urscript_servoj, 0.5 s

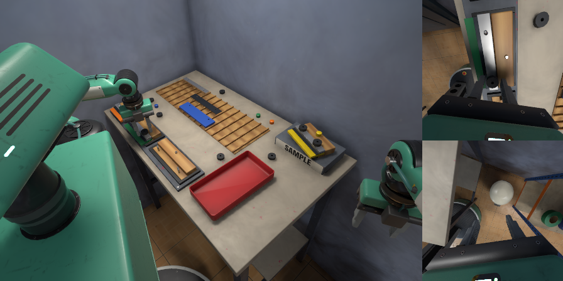R joints 108 34 -104 96 -76 85 15, 604 -151 120, 0 -1 -100, 70 -71 1, 61. L joints 87 128 -87 141 92 -89 102, 208 510 55, 0 0 -100, 100 -4 0, 36. Torso joints 550. Base. Camera 216 -269 652, 23 69 -68, 92 -39 -9
servoj([1.8868, 0.5936, -1.8188, 1.6733, -1.3222, 1.4856, 0.2615]) # right
rq_move(115) # right
servoj([1.5200, 2.2297, -1.5161, 2.4695, 1.6019, -1.5501, 1.7744]) # left
rq_move(171) # left
set_torso([0.550])
set_base([0.000, 0.000, 0.0000])

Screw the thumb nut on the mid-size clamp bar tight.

servoj([1.8846, 0.5938, -1.8200, 1.6740, -1.3241, 1.4832, 0.2618]) # right
servoj([1.5234, 2.2265, -1.5234, 2.4701, 1.5985, -1.5529, 2.0442]) # left
rq_move(212) # left
set_torso([0.552])
set_base([0.000, 0.000, -0.0003])
